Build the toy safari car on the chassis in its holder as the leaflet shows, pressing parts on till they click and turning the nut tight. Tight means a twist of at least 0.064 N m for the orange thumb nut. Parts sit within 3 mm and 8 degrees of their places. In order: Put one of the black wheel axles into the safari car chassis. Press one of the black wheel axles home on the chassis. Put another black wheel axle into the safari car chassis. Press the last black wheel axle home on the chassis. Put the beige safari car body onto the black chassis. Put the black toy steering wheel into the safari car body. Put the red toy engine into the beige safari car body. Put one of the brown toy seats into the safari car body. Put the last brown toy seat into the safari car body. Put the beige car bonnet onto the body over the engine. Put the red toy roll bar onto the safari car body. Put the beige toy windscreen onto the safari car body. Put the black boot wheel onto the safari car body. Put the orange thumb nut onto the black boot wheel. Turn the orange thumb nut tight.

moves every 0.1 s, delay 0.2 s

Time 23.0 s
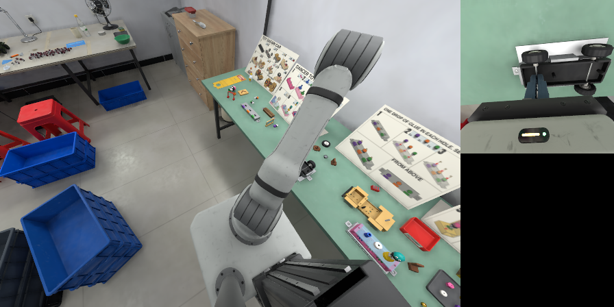C556 R581679376490599495551500414003e557541339

R498501499500500498500
R499502500502500496500
R500504500503500495500
R500505500504500494500
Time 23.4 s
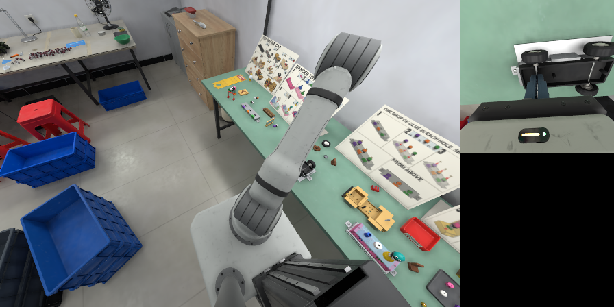C556 R580681376490599494551500414003e558543340

R501506500503500494500
R501505500503500494500
R501503500
hold
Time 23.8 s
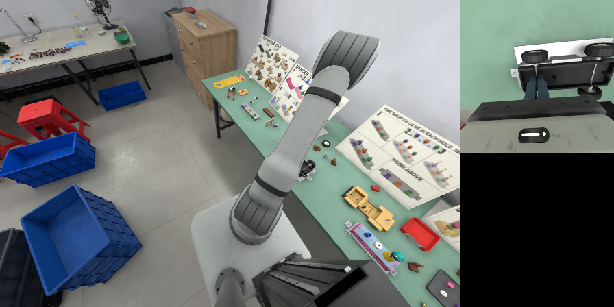C556 R580683376498600499551500414003e557542340

R500502500500500500500
hold
hold
R500502500500500500510
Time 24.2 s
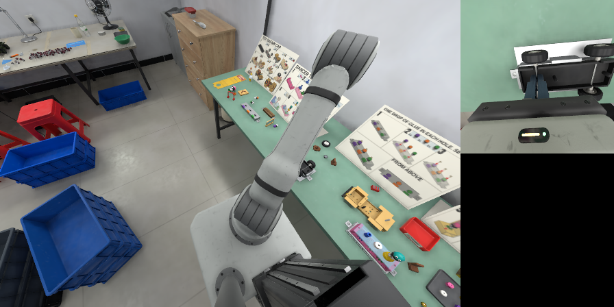C556 R580683376500600500551500414003e556542340

R500502500500500500508
hold
hold
hold
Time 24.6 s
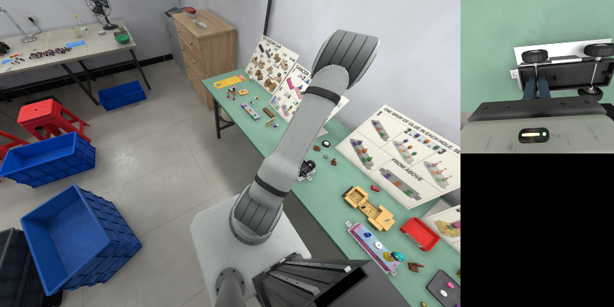C556 R580683376500600500551500414010e556542340

hold
hold
hold
hold
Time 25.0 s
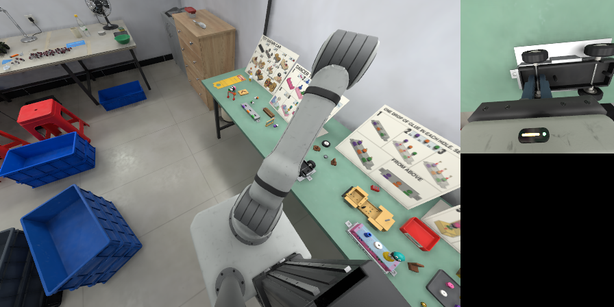C556 R580683376500600500551500414011e556542340

hold
R501493500
R501482500500500500540
R503465497500501500540
R507454492500503500540
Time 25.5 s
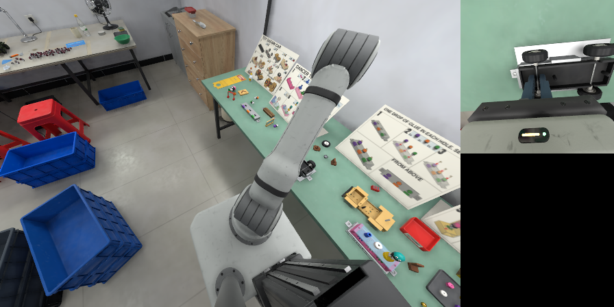C556 R580681376500600500551500414011e556541339

R519454481500509500540
R530462470500516500540
R539474462500522500540
R543483459500526500540
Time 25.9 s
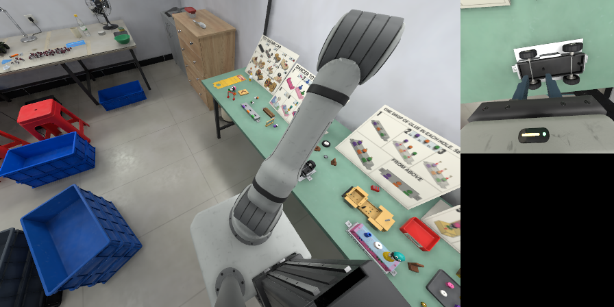C556 R584666373500600500546500411035e552532329

R545492457500527500540
R546497456500528500533
R546500456499528500500
R546501456499528500500
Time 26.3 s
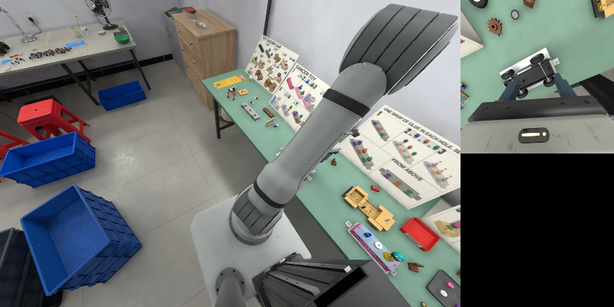C556 R601658357500600501514501401071e556528317

R546500456499528500500
R546500455500528500500
R546500456500527499500
R546501456499527499500
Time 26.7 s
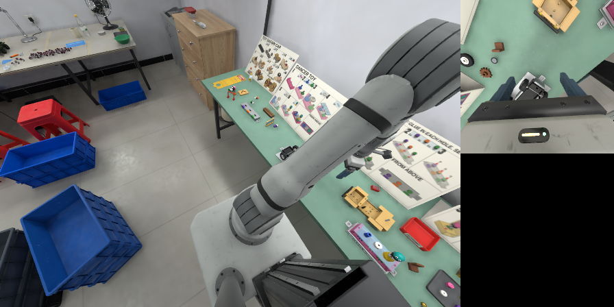C556 R622658337499600500470500405095e565530309

R545503456499528500500
R545506457500528500500
R544513458500525500500
R541521461499521499500
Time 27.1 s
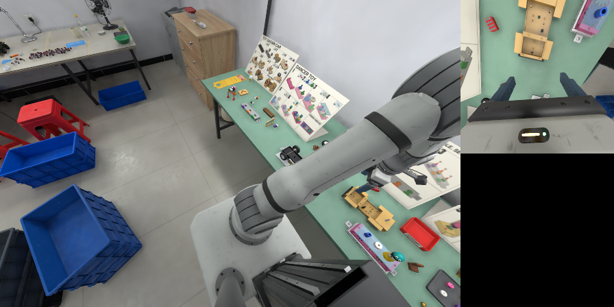C556 R640659320499600500436500423095e575534301

R532530470499513499500
R521533480500506499500
R510527491500502499500
R504517497
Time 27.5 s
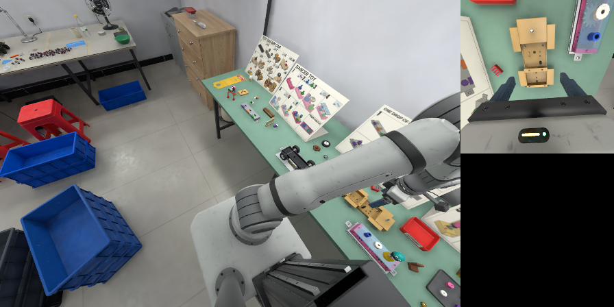C556 R654666307499600500419500441095e588543294

R501508500
hold
hold
hold
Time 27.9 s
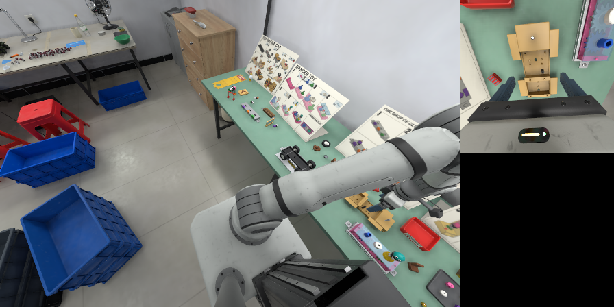C556 R657674304500600500418500443095e593549294

hold
R500508502
R500518503
R500529503
R500534501
